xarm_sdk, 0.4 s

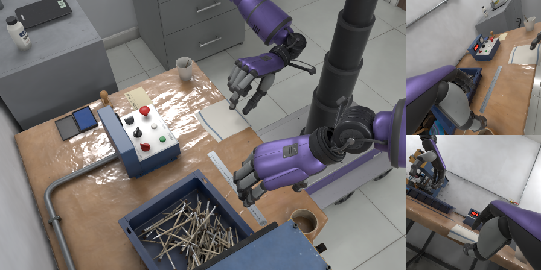R 477 -41 24, 70 23 -68, 69 -1 72, 36, tips 26 39 217, 27 125 219, 11 76 130, -17 70 116, -38 69 104. L 631 360 157, 0 0 -100, -82 57 0, 112, tips 26 -13 218, 37 -151 219, 7 -151 219, -22 -152 213, -48 -156 191. Camera 1043 774 1129, -27 -55 -79, -87 50 -5
right.set_servo_cartesian([477.0, -40.9, 24.3, 133.2, -9.3, 99.3])
right.set_gripper_position(181)
right.move_thumb(26.2, 38.6, 217.5)
right.move_index(26.7, 124.8, 219.3)
right.move_middle(11.0, 76.4, 130.0)
right.move_ring(-17.2, 70.2, 115.9)
right.move_little(-37.6, 68.7, 104.5)
left.set_servo_cartesian([631.3, 359.6, 157.0, -179.9, -0.1, -124.7])
left.set_gripper_position(565)
left.move_thumb(26.2, -13.2, 217.8)
left.move_index(36.6, -150.9, 219.5)
left.move_middle(7.2, -151.3, 219.2)
left.move_ring(-21.6, -152.4, 212.7)
left.move_little(-47.7, -155.9, 191.0)

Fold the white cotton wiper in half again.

right.set_servo_cartesian([494.0, -40.9, 0.9, 134.3, -9.1, 99.2])
right.set_gripper_position(180)
right.move_thumb(26.4, 38.5, 217.5)
right.move_index(26.1, 125.1, 219.2)
right.move_middle(10.9, 76.4, 129.8)
right.move_ring(-17.2, 70.2, 116.0)
right.move_little(-37.3, 68.8, 104.6)
left.set_servo_cartesian([631.4, 359.7, 156.8, -179.9, -0.1, -124.8])
left.set_gripper_position(567)
left.move_thumb(26.3, -12.6, 217.8)
left.move_index(36.6, -151.2, 219.5)
left.move_middle(7.1, -151.2, 219.2)
left.move_ring(-21.7, -152.6, 212.7)
left.move_little(-47.9, -156.4, 190.9)
